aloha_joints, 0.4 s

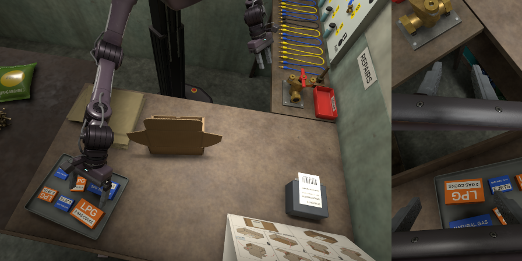R joints 6 37 28 74 -9 -65 49, 468 -736 145, 24 -61 -75, -93 -36 0, 110. L joints -6 40 -31 129 -8 -73 57, 444 151 135, 62 0 -79, 0 -100 0, 44. Torso joints 841. Base. Camera 798 -597 857, -35 33 -87, 65 76 3
[-0.097, 0.695, -0.538, 2.254, -0.147, -1.268, 0.993, 0.40, 0.113, 0.654, 0.497, 1.290, -0.150, -1.143, 0.858, 1.00, 0.841, 0.000, 0.000, 0.000]

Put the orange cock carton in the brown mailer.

[-0.096, 0.695, -0.539, 2.254, -0.147, -1.269, 0.993, 0.40, 0.101, 0.652, 0.491, 1.248, -0.136, -1.091, 0.856, 1.00, 0.841, 0.000, 0.000, 0.000]
